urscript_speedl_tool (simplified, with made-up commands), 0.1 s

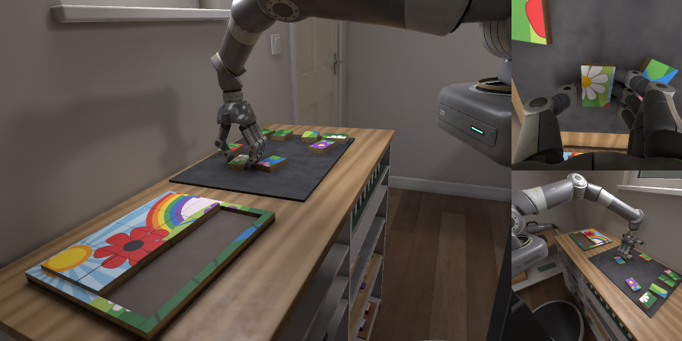R -73 350 1017, 3 100 -1, 91 -3 -40, 48, tips 0 -36 175, 30 35 178, 0 35 178, -30 35 178. Base. Camera 385, -3 36 93, 100 8 0

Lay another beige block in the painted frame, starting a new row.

speedl(in_tool([0.000, 0.000, 0.000, 0.00, 0.00, 0.00]), a=5)
rq_move(199)
set_thumb([0.000, 0.000, 0.000])
set_index([0.000, 0.000, 0.000])
set_middle([0.000, 0.000, 0.000])
set_ring([0.000, 0.000, 0.000])
set_base([0.000, 0.000, 0.00])
